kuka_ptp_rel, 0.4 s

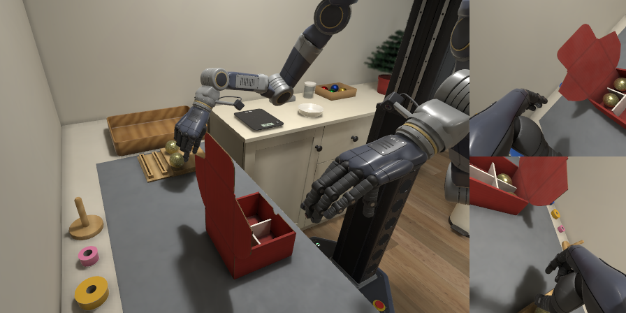R joints 50 32 -57 86 39 -64 -37, 558 -223 101, 16 -13 -98, 75 66 3, 24, tips 15 20 125, 15 75 127, 7 44 74, -10 40 66, -21 39 59. L joints 60 25 -43 117 35 -83 -16, 489 278 245, 25 0 -97, -93 26 -25, 96, tips 15 12 123, 21 -106 124, 4 -106 125, -13 -107 122, -28 -104 102. Torso joints 681. Base. Camera 812 503 545, -42 -75 -51, -88 48 3

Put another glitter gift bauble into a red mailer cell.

R: PTP_REL {A1 4.99, A2 -0.99, A3 5.10, A4 -4.77, A5 10.88, A6 3.79, A7 -8.71}
R: GRIP(44.6)
R: SET_thumb({thumb_x 0.1, thumb_y -3.9, thumb_z 0.0})
R: SET_index({index_x 0.1, index_y 3.9, index_z -0.3})
